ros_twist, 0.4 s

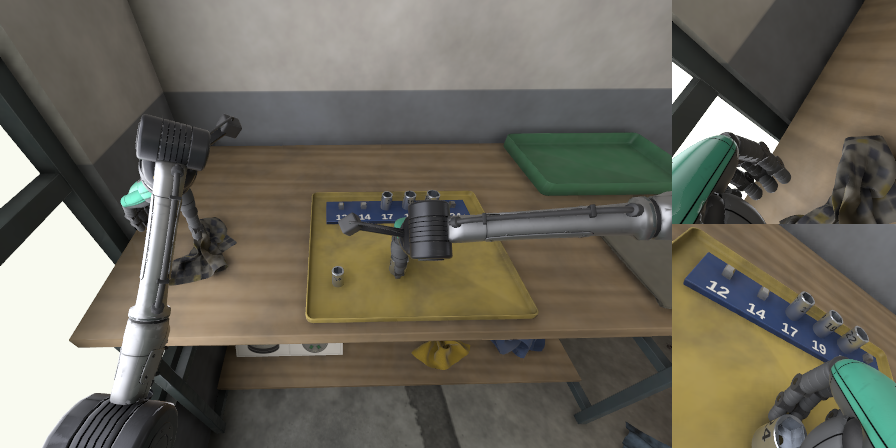R 491 -126 25, 0 0 -100, 98 -21 0, 28, tips 15 24 124, 24 66 126, 6 67 125, -10 40 66, -21 39 60. L 507 264 114, 0 1 -100, -50 -87 -1, 60, tips 15 -9 124, 21 -84 126, 4 -85 125, -12 -85 122, -28 -87 109. Base. Head -1 39. Camera 127 -1 488, 71 -1 -70, -1 -100 0

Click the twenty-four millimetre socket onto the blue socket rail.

right_twist: {linear: {x: 0.001, y: -0.001, z: 0.039}, angular: {x: 0.00, y: 0.00, z: 0.00}}
right_gripper: {position: 0.010}
right_thumb: {thumb_x: 0.003, thumb_y: 0.045, thumb_z: -0.016}
right_index: {index_x: -0.004, index_y: -0.024, index_z: -0.008}
right_middle: {middle_x: 0.000, middle_y: -0.025, middle_z: -0.009}
right_ring: {ring_x: 0.000, ring_y: 0.000, ring_z: -0.011}
right_little: {little_x: 0.003, little_y: 0.003, little_z: -0.011}
left_twist: {linear: {x: 0.000, y: 0.000, z: 0.000}, angular: {x: 0.00, y: 0.00, z: 0.00}}
left_gripper: {position: 0.060}
left_thumb: {thumb_x: 0.000, thumb_y: 0.000, thumb_z: 0.000}
left_index: {index_x: 0.000, index_y: 0.000, index_z: 0.000}
left_middle: {middle_x: 0.000, middle_y: 0.000, middle_z: 0.000}
left_ring: {ring_x: 0.000, ring_y: 0.000, ring_z: 0.000}
left_little: {little_x: 0.000, little_y: 0.000, little_z: 0.000}
cmd_vel: {linear: {x: 0.000, y: 0.000}, angular: {z: 0.000}}
head: {pan: 0.00, tilt: 0.00}
